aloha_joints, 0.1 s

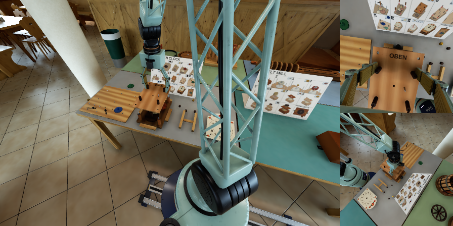R joints 6 23 119 0 39 40, 641 -61 178, -1 0 -100, -72 -69 0, 135. Torso joints 36. Base. Head -30 50. Camera 46 172 671, 55 -32 -77, -50 -87 0
[0.101, 0.393, 2.080, 0.005, 0.677, 0.698, 0.77, 0.036, 0.000, 0.000, 0.000, -0.520, 0.881]

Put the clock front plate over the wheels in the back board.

[0.109, 0.407, 2.079, 0.029, 0.675, 0.671, 0.71, 0.036, 0.000, 0.000, 0.000, -0.520, 0.881]
